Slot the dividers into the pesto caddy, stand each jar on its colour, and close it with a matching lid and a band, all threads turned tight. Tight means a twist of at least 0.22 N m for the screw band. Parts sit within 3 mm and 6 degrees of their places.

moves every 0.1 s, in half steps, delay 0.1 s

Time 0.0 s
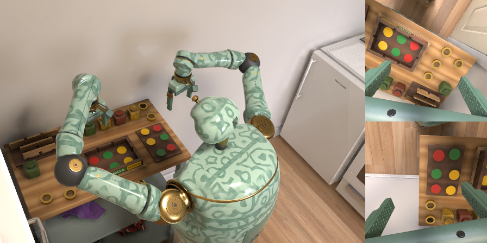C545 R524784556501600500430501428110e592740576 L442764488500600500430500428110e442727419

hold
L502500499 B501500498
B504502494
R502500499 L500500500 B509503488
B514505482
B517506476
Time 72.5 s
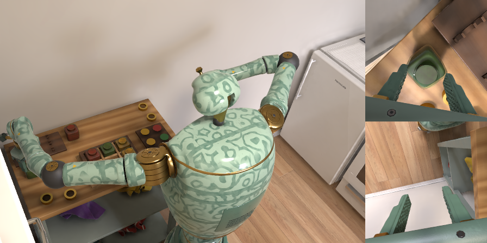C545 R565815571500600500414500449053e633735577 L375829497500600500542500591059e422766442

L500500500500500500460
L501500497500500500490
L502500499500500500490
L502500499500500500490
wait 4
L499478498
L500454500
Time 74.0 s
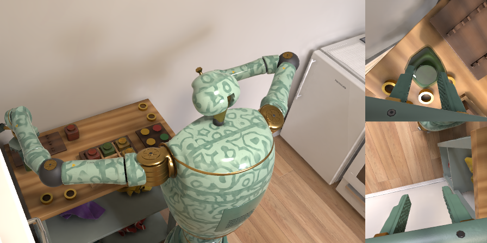C545 R565815571500600500414500449053e633736577 L378814498499600500542500591039e421760439

L599466514
L607474516499498498500
L609478517
L609482517501498497500
L611484516501496497500
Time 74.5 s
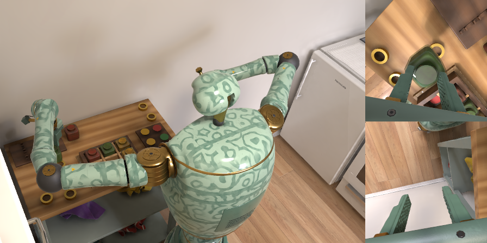C545 R565815571500600500414500449053e633736577 L402806502498600500540501592039e422757432

L611488516
L611490516499498498500
L611494516499498498500
L611498516499496498500e496494536
L611502516
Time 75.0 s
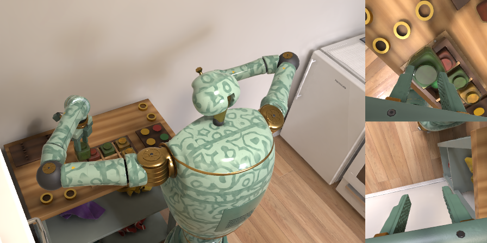C545 R565815571500600500414500449053e633736577 L430803506498600500538500593039e421756435

L609506517499498498500
L598516515499498498500
L581526511
L550534505
L522534501
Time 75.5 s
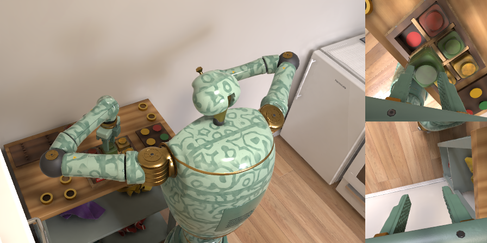C545 R565815571500600500414500449053e633735577 L455807510499600500536500593039e421757448

L504522500
hold
hold
hold
L500506500502498499500
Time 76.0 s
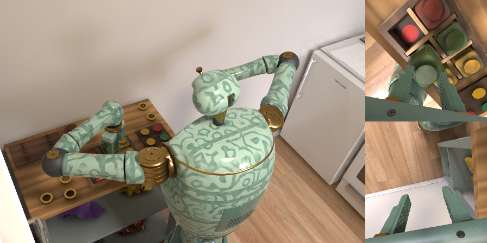C545 R565815571500600500414500449053e633735577 L458812511499600500536500593039e421760449

L498516501502496499500
L500520500
L500520500
L502518499
L500518500
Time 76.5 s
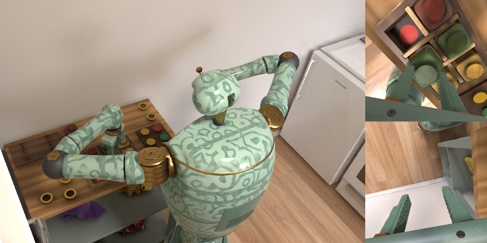C545 R565815571500600500414500449053e633735577 L458817511499600501534499594039e421762449

L500520500
L499524498
L502524499
L502524499
L502520499
